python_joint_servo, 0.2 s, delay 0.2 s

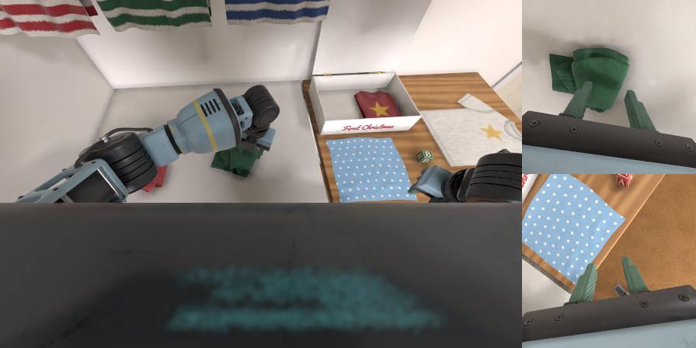R joints 70 88 -75 144 48 -80 100, 318 -392 277, 29 -22 -93, -61 -79 0, 40. L joints 78 6 -76 72 50 -97 45, 510 35 183, 6 17 -98, -29 -94 -18, 52. Torso joints 470. Base. Head 0 62. Camera 136 -1 729, 47 0 -88, 0 -100 0
right.servo_j([1.217, 1.536, -1.316, 2.514, 0.837, -1.399, 1.751])
right.gripper.move(0.040)
left.servo_j([1.353, 0.112, -1.321, 1.262, 0.881, -1.686, 0.779])
left.gripper.move(0.052)
torso.move(0.470)
base.move(0.000, 0.000, 0.000)
head.move(0.000, 1.081)

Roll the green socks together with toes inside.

right.servo_j([1.217, 1.534, -1.316, 2.515, 0.837, -1.401, 1.752])
left.servo_j([1.353, 0.006, -1.421, 1.128, 0.779, -1.711, 0.802])
